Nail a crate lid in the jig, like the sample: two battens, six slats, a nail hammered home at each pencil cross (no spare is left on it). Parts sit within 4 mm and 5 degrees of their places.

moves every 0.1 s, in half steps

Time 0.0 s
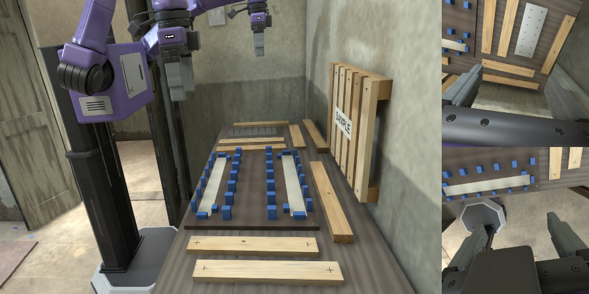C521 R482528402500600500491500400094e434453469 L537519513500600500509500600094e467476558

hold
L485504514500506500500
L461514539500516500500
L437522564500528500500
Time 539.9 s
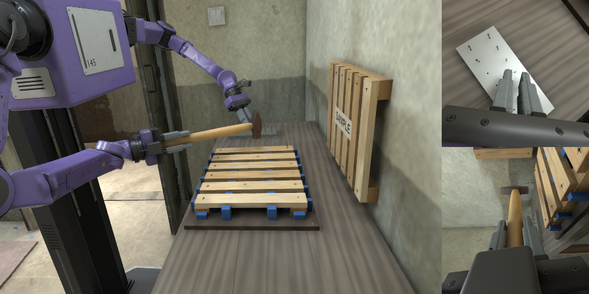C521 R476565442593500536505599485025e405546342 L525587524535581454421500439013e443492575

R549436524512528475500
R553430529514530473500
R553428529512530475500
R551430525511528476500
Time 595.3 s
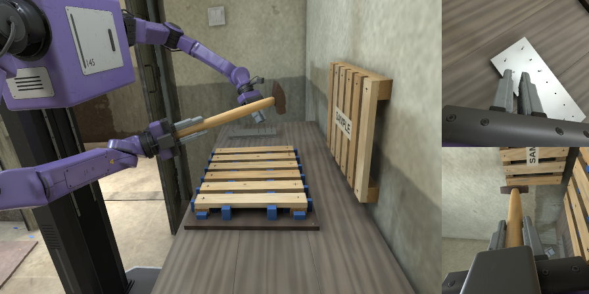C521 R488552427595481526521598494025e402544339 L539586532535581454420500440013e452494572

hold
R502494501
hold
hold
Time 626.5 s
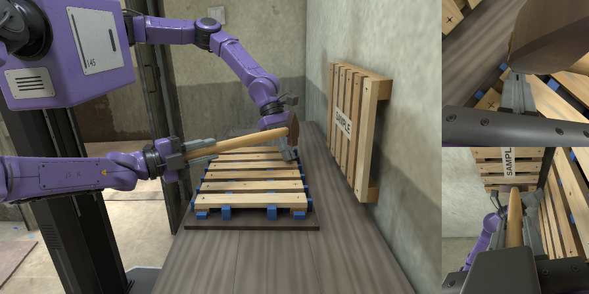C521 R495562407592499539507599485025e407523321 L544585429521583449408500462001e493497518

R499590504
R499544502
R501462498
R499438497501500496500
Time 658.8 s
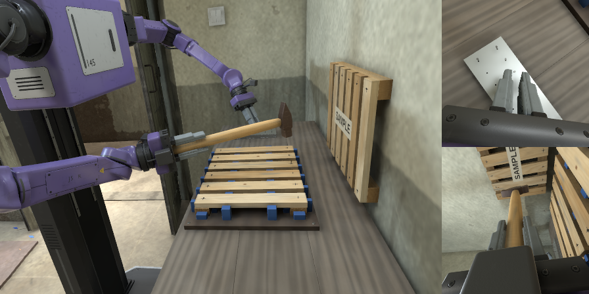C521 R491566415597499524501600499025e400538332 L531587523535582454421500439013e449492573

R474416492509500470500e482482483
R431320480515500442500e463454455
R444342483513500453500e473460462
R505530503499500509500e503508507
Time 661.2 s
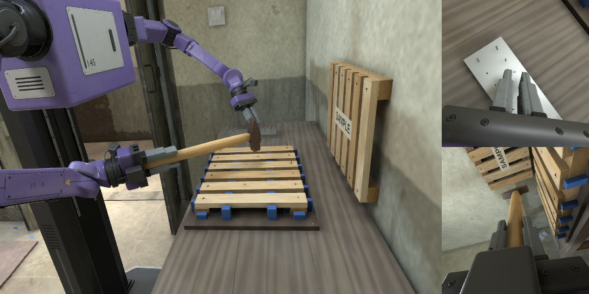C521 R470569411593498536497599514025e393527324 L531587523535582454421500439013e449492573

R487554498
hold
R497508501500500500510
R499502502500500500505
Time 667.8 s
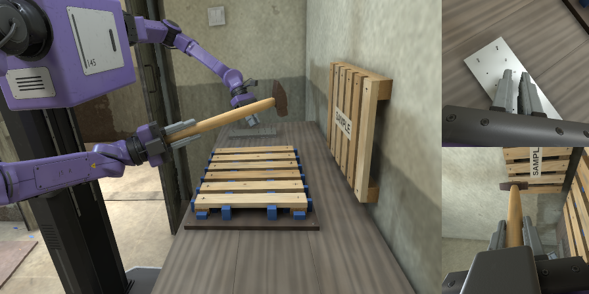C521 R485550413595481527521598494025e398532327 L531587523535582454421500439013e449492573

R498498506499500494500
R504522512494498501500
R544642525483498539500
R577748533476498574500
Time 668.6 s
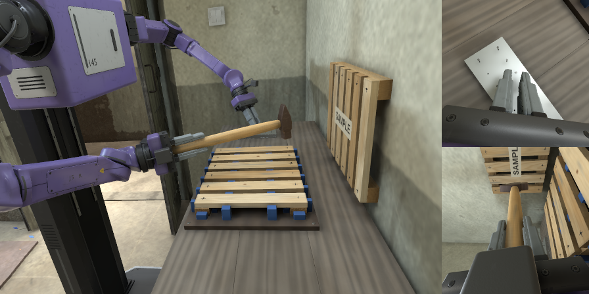C521 R487556415595488528516598489025e401534329 L531587523535582454421500439013e449491573

R515552506498500511500
R575718522483500568500
R549626514491500538500
R473414494510500468500e484480482
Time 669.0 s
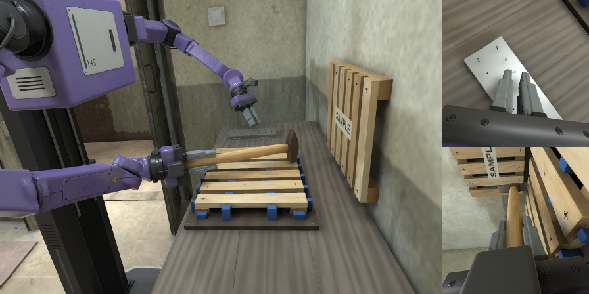C521 R493573417596504528501599485025e405538333 L531587523535582454421500439013e449492573

R428320482517500444500e460454456
R438334484
R467418492
R492470497503500488500
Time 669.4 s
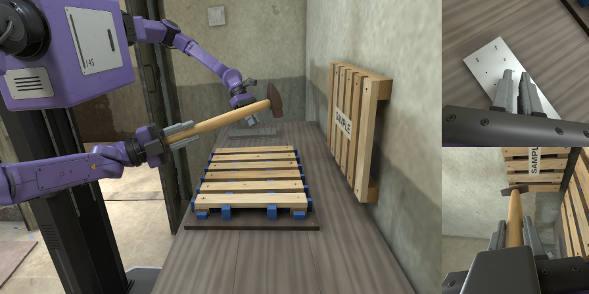C521 R484551414594482528521597492025e400533327 L531586523535581454421500439013e449492573

hold
R502494501
hold
hold
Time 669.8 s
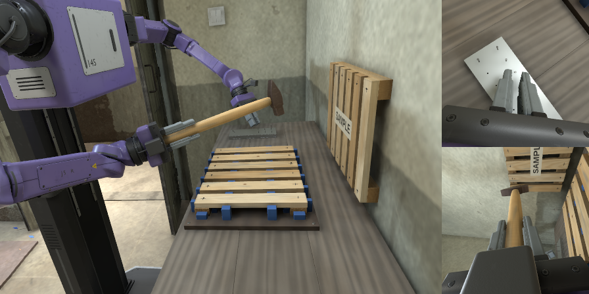C521 R484551414594481528522597492025e400532327 L531587523535582454421500439013e449492573

R503496495514502497500
R508498491523502501500
R508498491523502501500
R512520496514502507500
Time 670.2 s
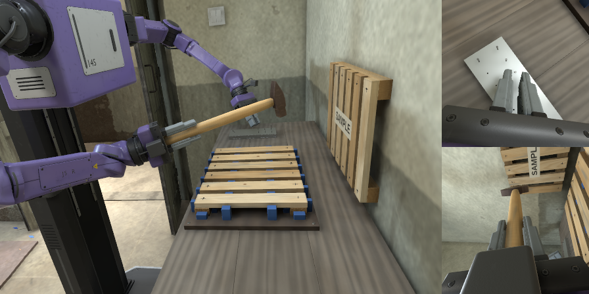C521 R485551413595481525519598500025e400533328 L531587523535582454421500439013e449492573

R550644512495502543500
R578740524484500574500
R537612513493500532500e514530526
R468400490510498463500e480476479
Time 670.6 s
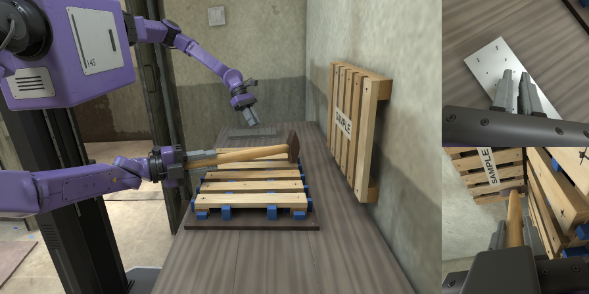C521 R494573415597503525498600497026e404539334 L531587523535582454421500439013e449491573

R431320480514498444500e462452457
R453366487510500456500
R520576509495500518500
R572720525483502568500
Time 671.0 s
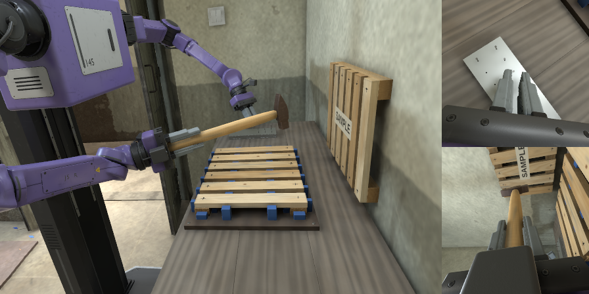C521 R488561414597493524508600499025e400535329 L531586523535581454421500439013e449491573

R540608513493500532500e516528523
R470396491510500463500e481478478
R430318479514498444500e464450454
R442338482513500449500e473462465
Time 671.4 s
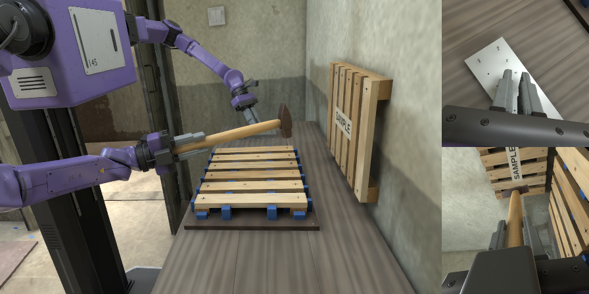C521 R487556413596487525513599500025e400535330 L531587523535582454421500439013e449491573

hold
hold
R503490502502500494500
hold
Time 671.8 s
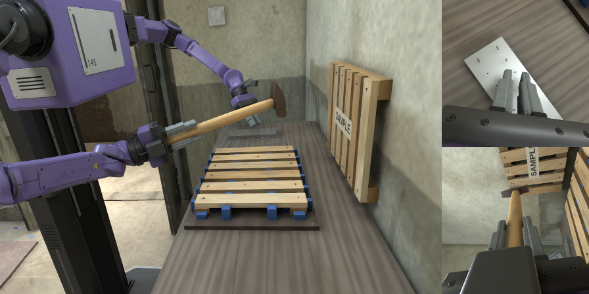C521 R486551413595482524519598502025e399533328 L532587523535582454421500439013e449491573

hold
hold
hold
R471524497504494505500
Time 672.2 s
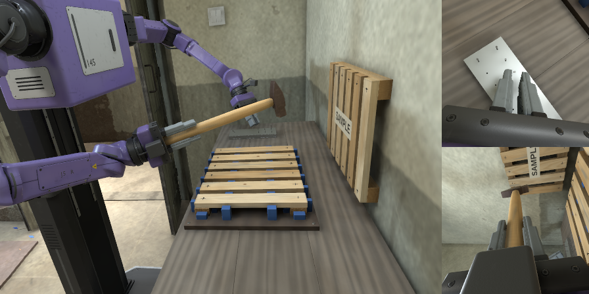C521 R485551413595481524519598502025e399533328 L531587523535582454421500439013e449491573

R441552494504486515500
R415576490506480523500
R409584489506480526500
R425594490507484522500
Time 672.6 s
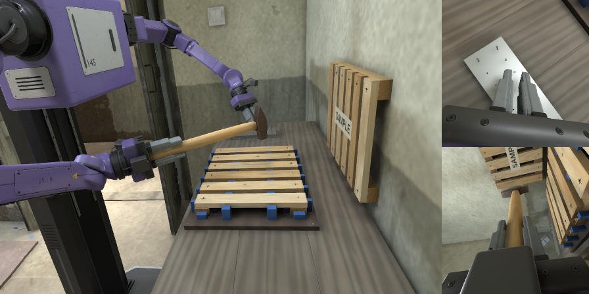C521 R473562412594494534505600506025e396527324 L531587523535582454421500439013e449491573

R447600493504490515500
R472582498
R487554501
hold
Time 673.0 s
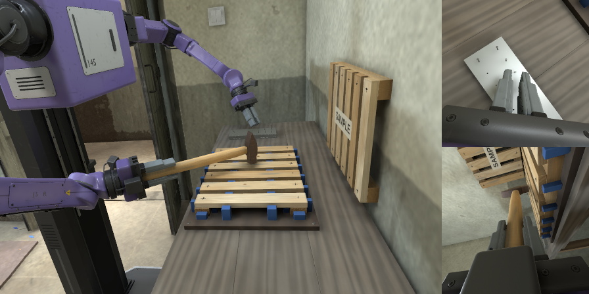C521 R468575411593500537498600506025e395528325 L531587523535582454421500439013e449491573

R497508501502500501510
R498500499502500501505
R500500500498500499500
R506502502489500495500
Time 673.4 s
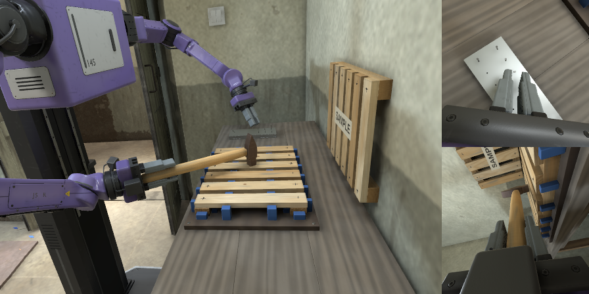C521 R468575411593500537498600506030e395528325 L531587523535582454421500439013e449491573

R513500506476498489500
R518500510469498486500
R519498511465498484500
R514500507473498489500
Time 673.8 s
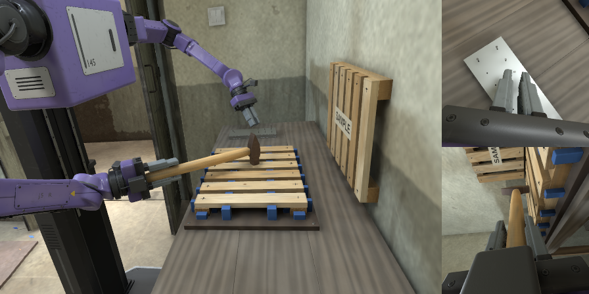C521 R470575413593499538505599490030e396530326 L531587523535582454421500439013e449491573

hold
R503500502494500498500
hold
hold
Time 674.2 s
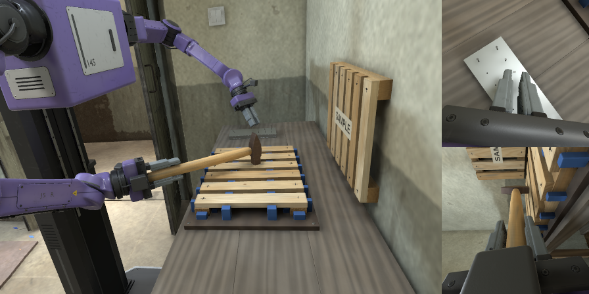C521 R471576413593499538506599486030e396530326 L531587523535582454421500439013e449491573

R500500500500500500470
hold
hold
hold
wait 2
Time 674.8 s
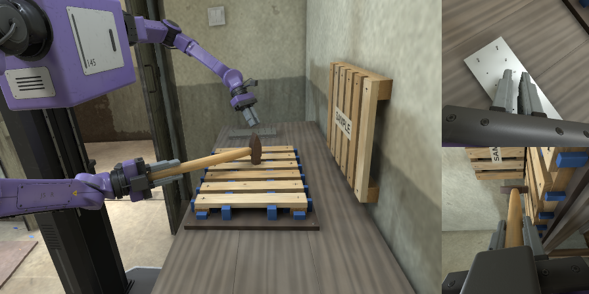C521 R471576413592500538506599486025e396530326 L531587523535582454421500439013e449491573

hold
hold
R500490500
R500462500e491488492
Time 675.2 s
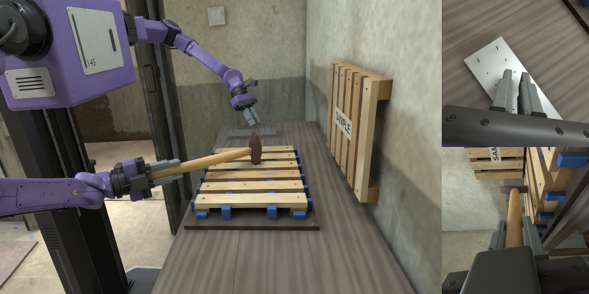C521 R471575413592501538505599485025e396530326 L531587523535582454421500439013e449491573

R500432500e490474483
R500432500
R500450500
hold
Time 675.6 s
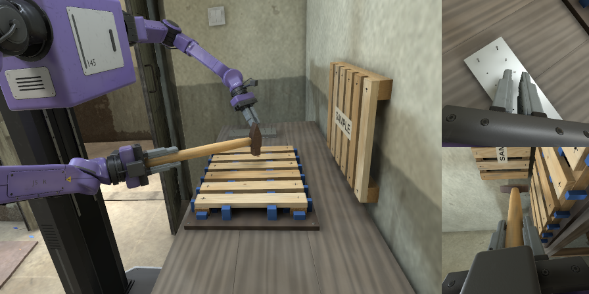C521 R471567413592502538504599485025e395526323 L531587523535582454421500439013e449492573

hold
hold
hold
R526466501507506486500
R551436503511512476500
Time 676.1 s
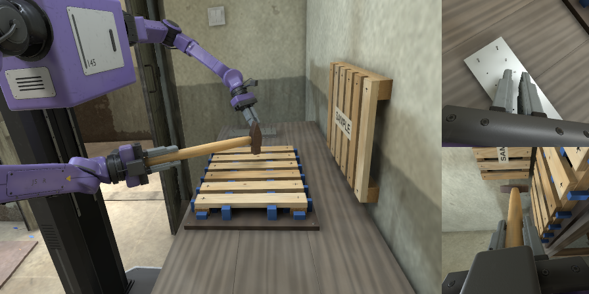C521 R471566413593501538505599485025e395525323 L531587523535582454421500439013e449492573

R574408505515518467500
R577404504518518464500
R558428503513514470500
R541482504505508489500
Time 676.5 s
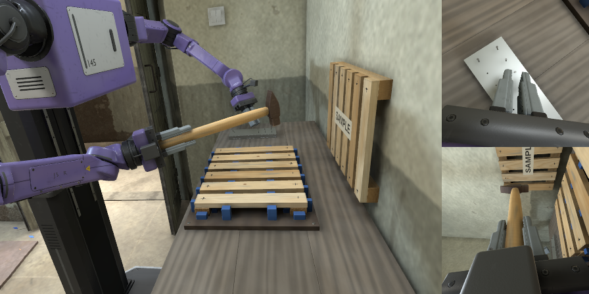C521 R483553413595484528519598492025e399531327 L531587523535582454421500439013e449492573

R563630514490504539500e523548540
R585736524481500574500e540564559
R540610513492500533500e514530526
R467398492510498468500e480474479
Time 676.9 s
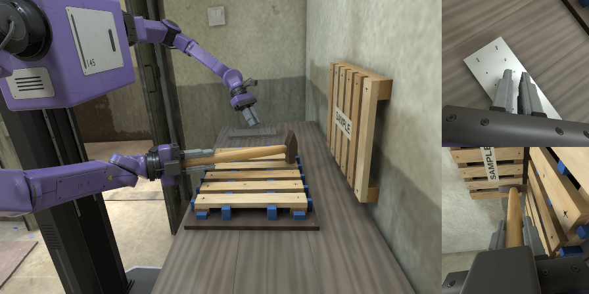C521 R494573416596506526498599486026e403539333 L531587523535582454421500439013e449491573

R426316481514498447500
R449354487512500457500
R517556507497500515500
R575714522484500566500
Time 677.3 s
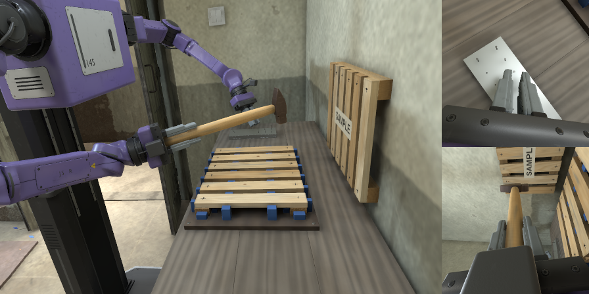C521 R486555414596489526514599491025e399533328 L531586523535581454421500439013e449491573

R544620513491500535500e536526522
R471410492508500467500e500474478
R426318481515498442500e477446453
R442350485514498451500
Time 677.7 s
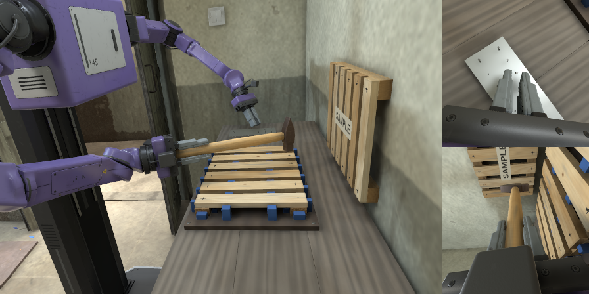C521 R488559414596495526508599489025e402533328 L532587523535582454421500439013e449491573

R513552506498500511500
R576718523483500568500
R550626515491500538500e521534529
R473414494509500470500e484482484
